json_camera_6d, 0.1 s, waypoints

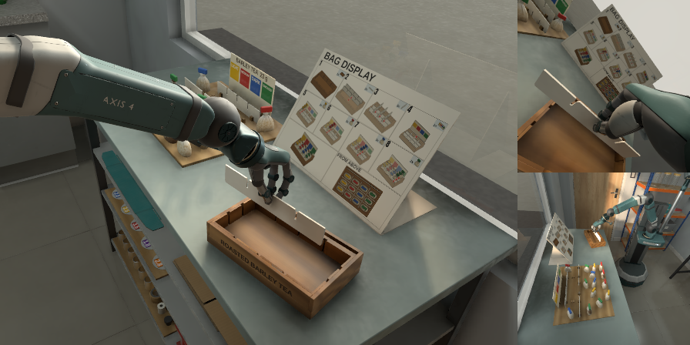R 25 44 834, 8 83 55, 75 -41 52, 0, tips 15 38 125, 21 51 126, 4 53 124. Base. Camera 642, 5 -82 -57
{"arm": {"position": [0.025, 0.044, 0.834], "rotation": [-0.663, -0.371, 0.651, 0.745, -0.413, 0.523], "gripper": 0.000, "thumb": [0.015, 0.038, 0.125], "index": [0.021, 0.051, 0.126], "middle": [0.004, 0.053, 0.124]}, "base": [0.000, 0.000, 0.000]}

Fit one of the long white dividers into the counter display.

{"arm": {"position": [0.033, 0.077, 0.799], "rotation": [-0.611, -0.394, 0.686, 0.789, -0.372, 0.489], "gripper": 0.000, "thumb": [0.018, 0.048, 0.121], "index": [0.020, 0.050, 0.125], "middle": [0.005, 0.052, 0.124]}, "base": [0.001, 0.000, -0.001]}
